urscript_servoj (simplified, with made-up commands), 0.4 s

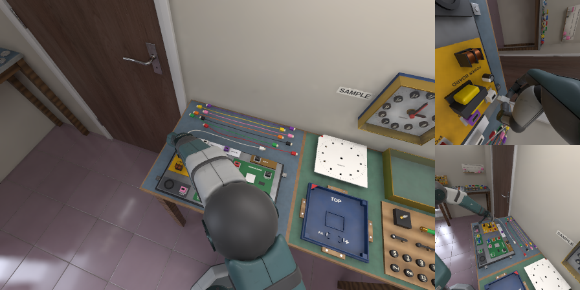R joints -102 55 81 -4 -60, -69 712 42, 43 49 -76, -83 55 -12, 3, tips 19 33 107, 19 58 108, 6 44 64. Torso joints 640. Base. Head 77 58. Camera -45 240 742, 11 51 -85, 98 -22 0
servoj([-1.7808, 0.9563, 1.4210, -0.0621, -1.0554])
rq_move(247)
set_thumb([0.019, 0.033, 0.107])
set_index([0.019, 0.058, 0.108])
set_middle([0.006, 0.044, 0.064])
set_torso([0.640])
set_base([0.000, 0.000, 0.0000])
set_head([1.3499, 1.0187])

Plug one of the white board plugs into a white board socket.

servoj([-1.7810, 0.9702, 1.4295, -0.0879, -1.0565])
rq_move(255)
set_thumb([0.019, 0.035, 0.106])
set_index([0.019, 0.055, 0.106])
set_middle([0.006, 0.044, 0.066])
set_base([0.000, 0.000, 0.0004])
set_head([1.3475, 1.0188])
